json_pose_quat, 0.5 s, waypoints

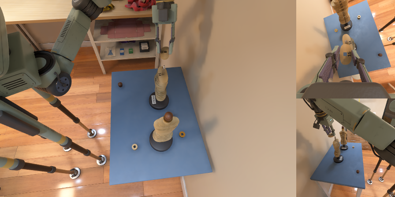R 684 -152 1123, -16 -43 -89, -76 62 -16, 34. Base. Camera 395 -524 1518, 25 44 -86, 87 -49 1
{"arm": {"position": [0.684, -0.152, 1.123], "rotation": [0.168, 0.400, -0.885, 0.168], "gripper": 0.034}, "base": [0.000, 0.000, 0.000]}

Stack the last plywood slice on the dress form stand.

{"arm": {"position": [0.660, -0.190, 1.121], "rotation": [0.211, 0.526, -0.813, 0.134], "gripper": 0.028}}
